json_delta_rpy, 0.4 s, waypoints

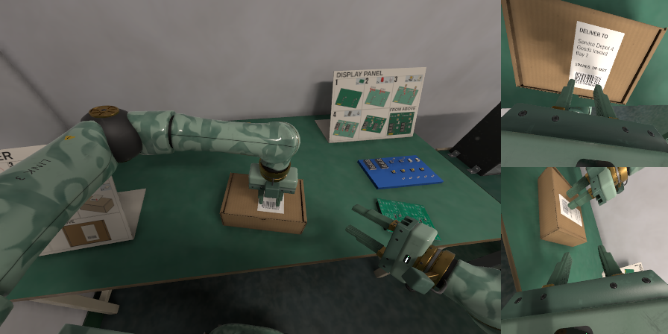R 379 -212 958, 71 63 -31, 39 1 92, 50. L 442 -15 912, 0 0 -100, -4 -100 0, 36. Base. Camera 155 8 1350, 68 7 -73, 11 -99 0

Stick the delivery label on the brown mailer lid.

{"right": {"position": {"x": -0.6, "y": 0.4, "z": 0.2}}, "left": {"position": {"x": 6.1, "y": 71.9, "z": 39.6}, "rotation": {"roll": -0.1, "pitch": -0.1, "yaw": 0.0}, "grip": 0.48}, "base": {"forward": -0.1, "left": -0.1, "turn_left": 0.0}}
